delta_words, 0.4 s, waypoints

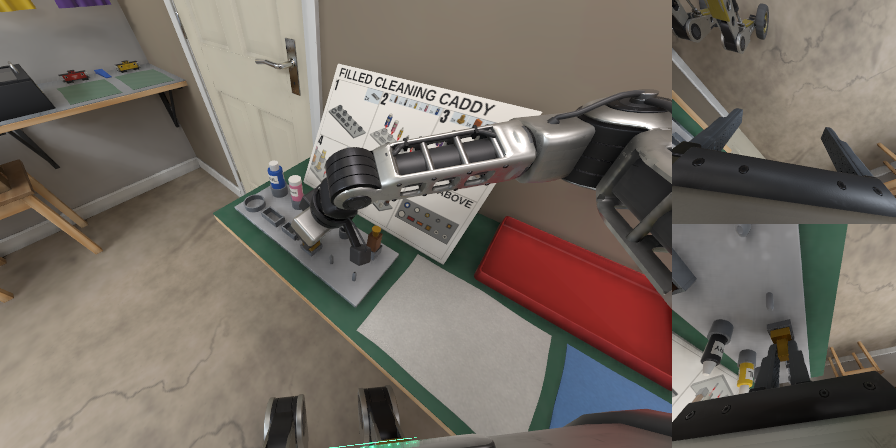R -51 358 291, -35 89 30, -66 0 -75, 14. L -437 207 117, 0 100 0, -100 0 -9, 110. Base. Head -5 48. Camera 412, 0 74 67, 100 0 0

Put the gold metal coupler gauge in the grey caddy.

R down 9 close 5 B500500500
